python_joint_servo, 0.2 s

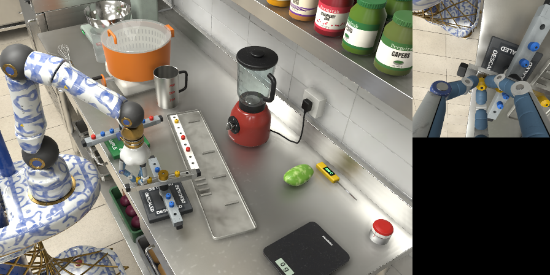R joints 24 -2 -17 120 -1 62 -21, 303 -219 145, -1 0 -100, 94 -35 -1, 12, tips 0 -13 146, 12 8 146, -12 7 146. Torso joints 522. Base. Camera 27 -1113 1107, 38 65 -65, 87 -49 2
arm.servo_j([0.427, -0.028, -0.301, 2.098, -0.013, 1.077, -0.363])
arm.gripper.move(0.012)
arm.move_thumb(0.000, -0.013, 0.146)
arm.move_index(0.012, 0.008, 0.146)
arm.move_middle(-0.012, 0.007, 0.146)
torso.move(0.522)
base.move(0.000, 0.000, 0.000)

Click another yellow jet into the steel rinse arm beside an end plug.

arm.servo_j([0.428, -0.022, -0.301, 2.109, -0.012, 1.059, -0.365])
arm.gripper.move(0.000)
arm.move_thumb(0.000, -0.003, 0.142)
arm.move_index(-0.001, 0.000, 0.139)
arm.move_middle(0.001, -0.001, 0.139)
